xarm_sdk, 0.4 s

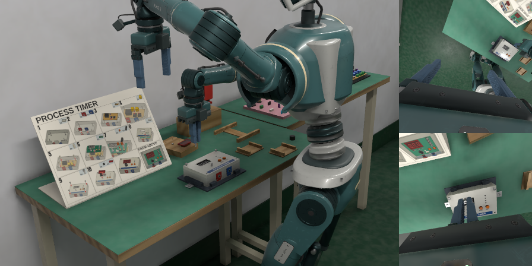R 395 25 125, 1 0 -100, -28 -96 0, 7. L 321 345 438, 0 0 -100, 0 -100 0, 110. Base. Camera -424 1418 818, 46 -80 -38, -87 -48 -4
right.set_servo_cartesian([394.9, 24.9, 125.1, 180.0, -0.4, -16.1])
right.set_gripper_position(56)
left.set_servo_cartesian([321.4, 344.6, 438.2, 180.0, 0.0, 0.0])
left.set_gripper_position(850)
base.move(0.0, 0.0, 0.0)

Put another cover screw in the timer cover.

right.set_servo_cartesian([323.6, 94.8, 103.6, 179.9, -0.4, -16.1])
right.set_gripper_position(2)
left.set_servo_cartesian([321.4, 344.6, 438.4, 180.0, 0.0, 0.0])
base.move(-0.1, 0.2, 0.0)
